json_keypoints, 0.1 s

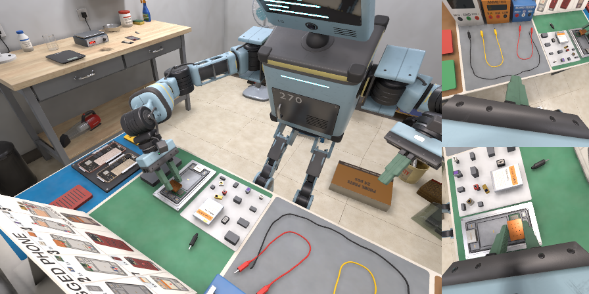R 657 -192 900, 2 50 -87, 100 -2 1, 30. L 457 305 1042, 58 -27 -77, -44 -90 -1, 0. Base. Camera 984 209 1452, -63 -44 -64, -57 82 0
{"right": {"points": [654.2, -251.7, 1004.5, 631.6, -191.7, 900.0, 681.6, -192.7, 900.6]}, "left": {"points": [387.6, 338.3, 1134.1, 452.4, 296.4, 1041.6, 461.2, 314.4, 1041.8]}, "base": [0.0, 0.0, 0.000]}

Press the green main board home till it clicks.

{"right": {"points": [654.0, -251.3, 1004.1, 636.4, -191.3, 899.7, 676.7, -192.1, 900.3]}, "left": {"points": [387.5, 338.2, 1134.0, 452.4, 296.3, 1041.6, 461.1, 314.3, 1041.7]}}
